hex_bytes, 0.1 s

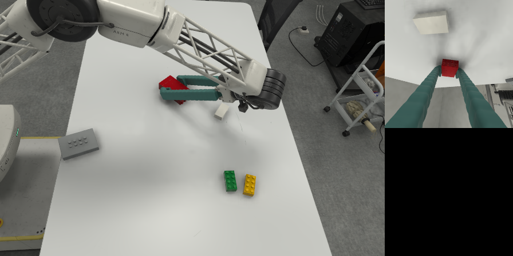R 9 796 743, -60 60 53, -66 0 -75, 64. Camera 825, 8 82 57, 100 -10 0

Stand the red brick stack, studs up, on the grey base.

7828007A380C84D81AB5C
